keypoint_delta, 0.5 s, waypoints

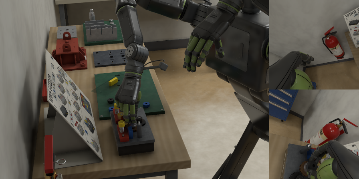R -38 798 1283, -2 100 1, -32 0 -95, 17, tips 16 30 124, 23 61 125, 6 64 125, -10 43 56, -22 42 51. L 170 487 1066, 0 100 0, 85 0 53, 96, tips 15 12 123, 21 -106 124, 4 -106 125, -13 -107 122, -28 -104 102. Base. Camera 1766, -2 47 88, 100 4 0

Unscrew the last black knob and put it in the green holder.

R498501499515499499488499503t500497500i500503500m500503500r499499500l501500500 L500500500 B500500500
